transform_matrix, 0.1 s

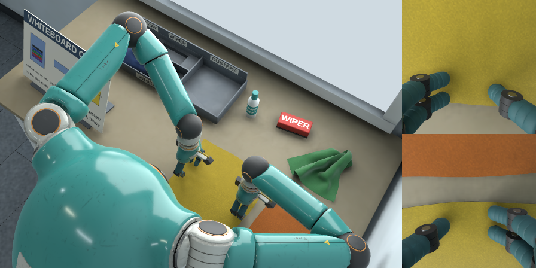R 342 -197 21, -1 0 -100, -100 0 1, 38, tips 0 -28 146, 12 27 147, -12 27 147. L 340 19 22, -1 0 -100, -100 0 1, 38, tips 0 28 146, 12 -27 146, -12 -27 146. Base. Camera -176 -375 1264, 44 30 -85, 60 -80 3
right matrix: 0.002 -1.000 -0.007 0.342 -1.000 -0.002 -0.003 -0.197 0.003 0.007 -1.000 0.021; gripper: 0.038; thumb: 0.000 -0.028 0.146; index: 0.012 0.027 0.147; middle: -0.012 0.027 0.147
left matrix: 0.000 -1.000 -0.009 0.340 -1.000 0.000 0.003 0.019 -0.003 0.009 -1.000 0.022; gripper: 0.038; thumb: 0.000 0.028 0.146; index: 0.012 -0.027 0.146; middle: -0.012 -0.027 0.146
base: 0.000 0.000 0.000

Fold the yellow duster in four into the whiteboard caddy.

right matrix: 0.002 -1.000 -0.005 0.342 -1.000 -0.002 -0.005 -0.197 0.005 0.005 -1.000 0.015
left matrix: 0.000 -1.000 -0.007 0.340 -1.000 0.000 0.002 0.019 -0.002 0.007 -1.000 0.016; thumb: 0.000 0.028 0.145
